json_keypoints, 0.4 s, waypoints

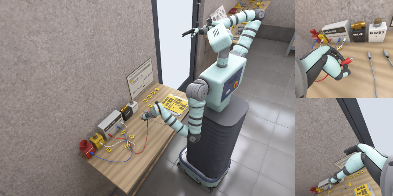R 307 -53 591, 23 95 -23, 95 -27 -16, 81, tips 13 -10 103, 18 89 104, 3 90 105. L 302 420 114, 26 -27 -93, -59 -81 8, 4, tips 15 -28 89, 15 -50 90, 5 -38 53. Base. Camera -458 971 1186, 59 -45 -67, -68 -72 -11
{"right": {"points": [279.7, -166.2, 618.5, 259.5, -39.1, 599.3, 355.0, -66.1, 583.0], "thumb": [12.6, -10.3, 103.3], "index": [17.8, 89.0, 104.3], "middle": [3.4, 89.6, 105.3]}, "left": {"points": [270.9, 452.5, 225.5, 294.7, 410.0, 115.1, 308.8, 429.3, 113.3], "thumb": [14.6, -27.5, 89.4], "index": [15.3, -50.1, 90.3], "middle": [5.3, -38.0, 52.7]}, "base": [0.0, 0.0, 0.000]}

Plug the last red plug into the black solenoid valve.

{"right": {"points": [280.5, -166.5, 618.6, 260.2, -39.4, 599.3, 355.7, -66.4, 583.1]}, "left": {"points": [322.5, 457.0, 213.4, 355.9, 423.1, 102.8, 362.0, 442.0, 100.6], "thumb": [15.6, -34.0, 87.3], "index": [16.0, -45.2, 88.2], "middle": [5.3, -37.9, 53.2]}, "base": [0.1, 0.0, 0.000]}
